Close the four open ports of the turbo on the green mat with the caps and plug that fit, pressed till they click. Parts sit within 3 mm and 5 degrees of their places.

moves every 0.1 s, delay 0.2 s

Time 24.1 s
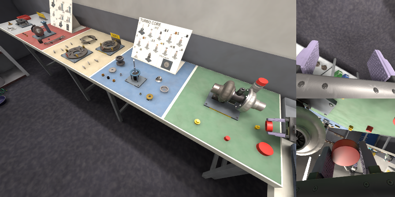C552 R635625309419544539489555417048e649574217 L386560283500600500600500500094e357527208 E500552

R529494527504507518500
R515493530504507518500
R502494528504507518500
R494496519504506515500
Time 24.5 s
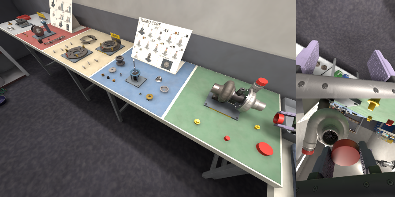C552 R647622316415523548471555422048e645578232 L386560283500600500600500500094e357526208 E500552

R493498511503504511500
R496499504501502506500
hold
hold
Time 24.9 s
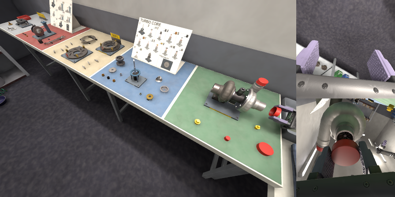C552 R647620325417501556453551428048e642584240 L386560283500600500600500500094e357526208 E500552

R495500503500500501500
R489500507501500501500
R484500511501499501500
R483500512
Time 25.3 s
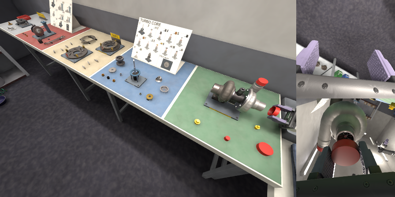C552 R646620325417500556452550428048e641585240 L386560283500600500600500500094e357527208 E500552

R485500510
R489500506
R493500504
R494499504
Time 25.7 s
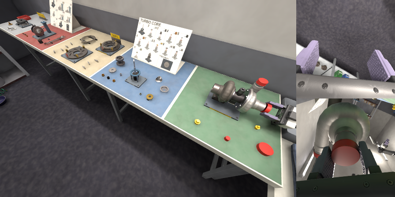C552 R640620330416499555452550428048e641585241 L386560283500600500600500500094e357527208 E500552

R495499503
hold
hold
hold
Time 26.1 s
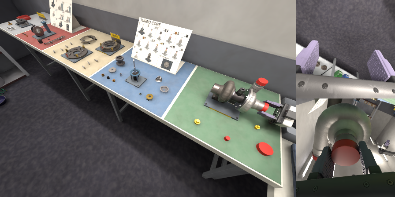C552 R637620331417500555452550428048e641584241 L386560283500600500600500500094e357527208 E500552

R496500502
R493500505
R489500507
R489500507e498495504
R487500508e498496505
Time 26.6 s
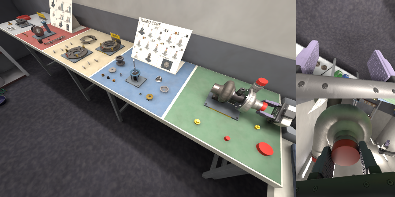C552 R636620332417499555452550428048e641584242 L386560283500600500600500500094e357527208 E500552

R485500509
R485500509
R485500509
hold
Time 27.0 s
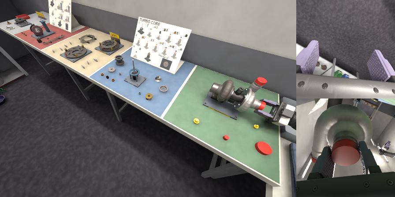C552 R635620333417500556452550428048e640583243 L386560283500600500600500500094e357526208 E500552

hold
R494499503
R501499499
R502499498
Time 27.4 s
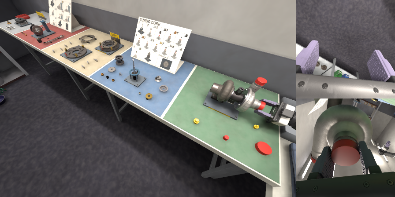C552 R635620333417500556452550428048e640583243 L386560283500600500600500500094e357526208 E500552

hold
hold
hold
hold
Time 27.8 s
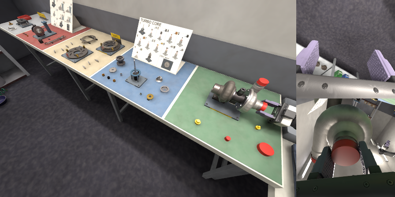C552 R636620332417500555452550428048e641583242 L386560283500600500600500500094e357526208 E500552

R501499499500500500514
hold
hold
hold
hold
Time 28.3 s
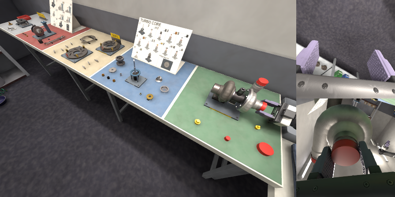C552 R636620332417500555452550428048e641583242 L386560283500600500600500500094e357526208 E500552

hold
hold
R500501500
hold
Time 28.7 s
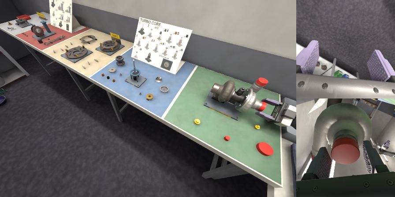C552 R636620332417500555452550428062e641583242 L386560283500600500600500500094e357526208 E500552

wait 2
R502500499
R503500498
R506501496500499497500
R508501494501497492500
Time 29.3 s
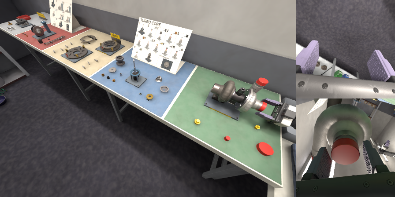C552 R636620332417500555452550428062e641583242 L386560283500600500600500500094e357526208 E500552

R510502492501496486500
R511502492500496482474
R512503491500495480500
R511503491501495480500
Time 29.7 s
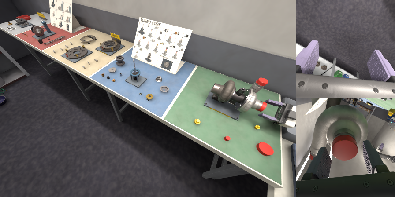C552 R639621330415508553460555427062e641582241 L386560283500600500600500500094e357526208 E500552

R511503490501495480500
R510501489501495480500
R508501488500495480500
R506500487500495480500
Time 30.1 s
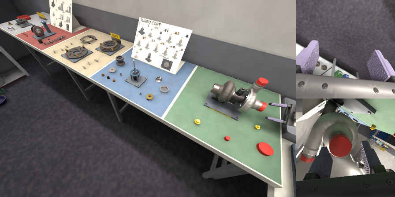C552 R644622326418531547482564426053e643578239 L386560283500600500600500500094e357526208 E500552

R503500487500495480500
R501499487501495480500
R498499487501495480500
R495499488500495480500
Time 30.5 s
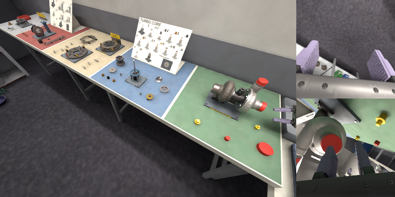C552 R646622321425551543503567425036e646572232 L386560283500600500600500500094e357526208 E500552

R493501489500494480500
R492502491500494480500
R492503493501495480500
R491504494501495480500
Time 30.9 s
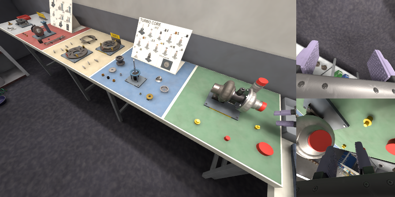C552 R645622316442572538530562427036e648570223 L386560283500600500600500500094e357526208 E500552

R491506495500495480500
R492508496500495480500
R493510498500495480500
R495511500501495480500
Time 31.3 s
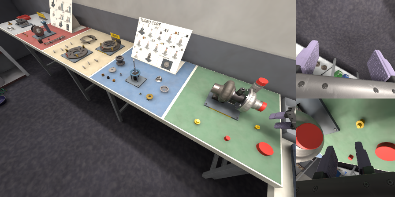C552 R641624313461585535551551431036e649569217 L386560283500600500600500500094e357526208 E500552

R497512502501495480500
R499513503500495480500
R501513503500495480500
R503513503500495480500
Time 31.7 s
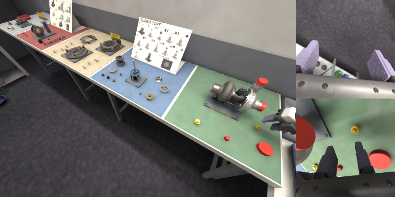C552 R639628313485593534568535436036e650569217 L386560283500600500600500500094e357526208 E500552

R504512503501495480500
R504509503501495481500
R504505503501496484500
R504503502500497488500
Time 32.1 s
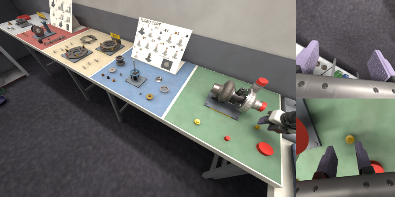C552 R640633314509594534580514441036e649569221 L386560283500600500600500500094e357526208 E500552

hold
hold
R500500500500500500500
hold
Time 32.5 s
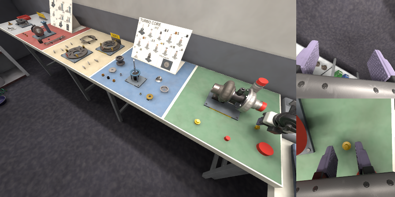C552 R641635315523591535583500445036e648569223 L386560283500600500600500500094e357526208 E500552

R500501500
R501506502
R502512504
R503515505
R503515505500500500464
R503512504
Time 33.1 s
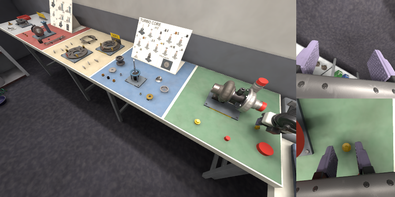C552 R641636316523591535583500445036e648569224 L386560283500600500600500500094e357526208 E500552

R502508503
R501503502
hold
hold
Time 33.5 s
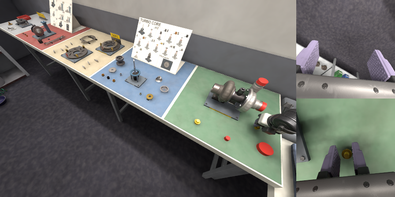C552 R643642318523591535583500445021e647570227 L386560283500600500600500500094e357526208 E500552

R500500500
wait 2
R499494497
R495487495
R486476493499501503500
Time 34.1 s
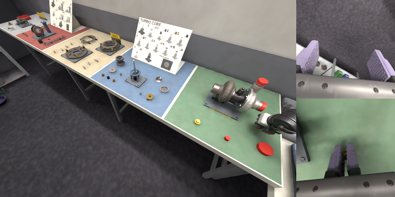C552 R643642318523591535583500445009e647570227 L386560283500600500600500500094e357526208 E500552

R476470491498501507500
R463467494497502512500
R453471496496503515500
R446473500496504517500e496489512
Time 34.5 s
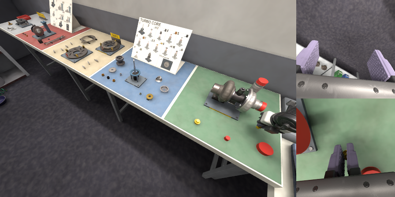C552 R639635316521591535583502444009e648569223 L386560283500600500600500500094e357526208 E500552

R445476502496504517500
R444477503496504517500
R443479503496504517500
R443479503496504518500
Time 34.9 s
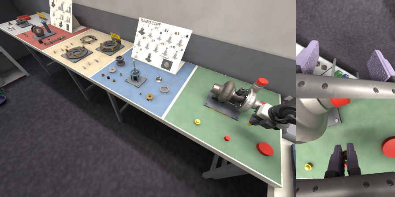C552 R620624314503595530578516440009e647566226 L386560283500600500600500500094e357526208 E500552

R444479504496504518500e492490520
R444478504496504517500e490487522
R444478505496504517500
R444479505496503517500
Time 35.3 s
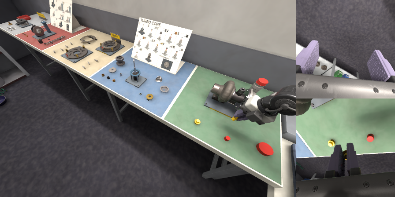C552 R597615316482595525569530435009e645563234 L386560283500600500600500500094e357527208 E500552

R444478505496503517500
R444478505496504517500
R445478505496504517500
R445478504496504517500e485493523
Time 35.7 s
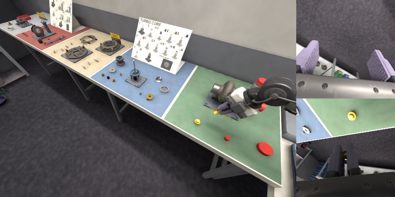C552 R574606317461590521557541429009e640559243 L386560283500600500600500500094e357526208 E500552

R445477504496504517500e484492523
R445476505497504517500e483494523
R445477505497504517500e482498524
R445477504496504517500e481499524
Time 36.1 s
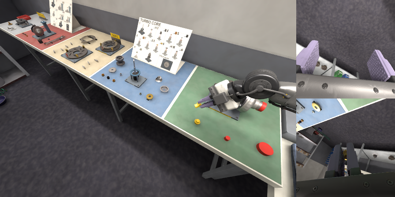C552 R551597319442580518542548423009e634556253 L386560283500600500600500500094e357526208 E500552

R445477504496504517500e479497524
R446478504496504517500e477497524
R447479504497504517500
R452483502497504517500
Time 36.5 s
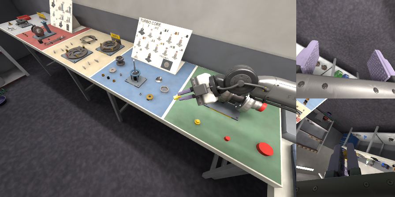C552 R529587321426565518526552419009e626555263 L386560283500600500600500500094e357527208 E500552

R459488501497504517500
R471493500497503514500
R483496500497502510500
R493498501
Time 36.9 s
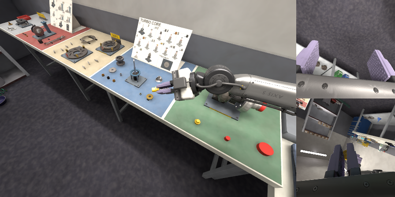C552 R508579322414547520509552415009e617555272 L386560283500600500600500500094e357526208 E500552

R498500500500501502500
R500501500
hold
hold
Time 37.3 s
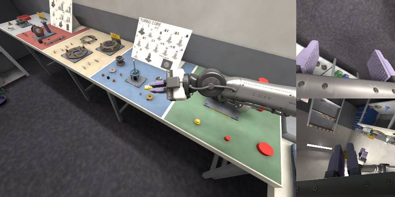C552 R501578323409537521500550413009e615558274 L386560283500600500600500500094e357526208 E500552

L499500500
L498501499500498499500
L496503498500497497500
L494504496501495496500e495509493
